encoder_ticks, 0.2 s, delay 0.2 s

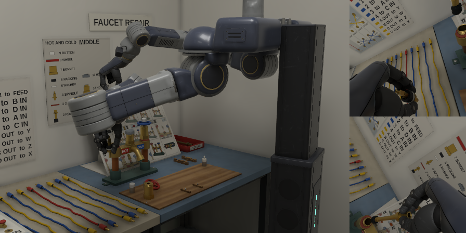R joints 14 104 -85 83 68 -83 55, 558 -3 1160, 3 -16 -99, 98 21 0, 4, tips 14 35 124, 22 51 124, 6 58 126, -10 43 56, -22 41 51. L joints 52 76 -96 122 38 -84 79, 443 163 1007, 0 0 -100, -99 -12 0, 11, tips 16 -31 124, 24 -58 125, 6 -57 125, -10 -43 55, -22 -41 51. Torso joints 650. Base. Camera -394 1158 1380, 50 -84 -20, -86 -51 0
2205,3231,1076,2992,2819,1106,2678,4,14,35,124,22,51,124,6,58,126,-10,43,56,-22,41,51,2641,2907,951,3439,2480,1087,2944,11,16,-31,124,24,-58,125,6,-57,125,-10,-43,55,-22,-41,51,650,0,0,2048

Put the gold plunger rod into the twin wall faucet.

2212,3207,1062,3005,2795,1122,2690,0,13,45,121,22,50,123,5,49,121,-11,42,56,-21,41,51,2640,2908,951,3438,2480,1086,2944,0,17,-48,119,22,-47,120,6,-52,123,-10,-44,55,-21,-41,51,650,0,0,2048
